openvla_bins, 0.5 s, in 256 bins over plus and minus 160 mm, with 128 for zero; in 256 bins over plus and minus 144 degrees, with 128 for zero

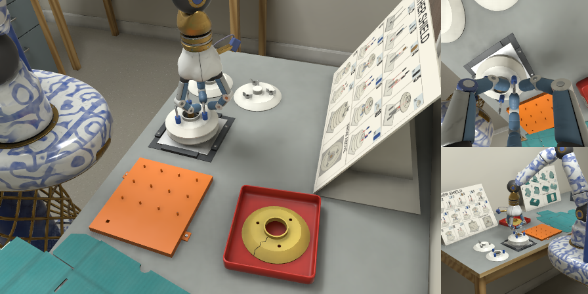R -35 -86 863, 6 73 68, 14 67 -73, 18, tips 0 -17 133, 14 8 132, -15 8 133. Base. Camera 614, -6 -72 -69

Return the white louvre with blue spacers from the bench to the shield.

127 106 118 128 126 126 66 128 119 128 136 133 129 120 133 128 128 128 128
